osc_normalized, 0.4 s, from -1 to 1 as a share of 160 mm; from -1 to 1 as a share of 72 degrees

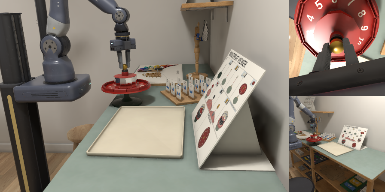R 384 -4 185, 0 0 -100, 77 63 0, 26. Base. Camera 627 -1249 398, -12 95 -28, 99 11 -5

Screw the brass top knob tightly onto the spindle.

[0.001, 0.000, 0.006, 0.000, 0.000, -0.384, 1.00, 0.000, 0.000, 0.000]
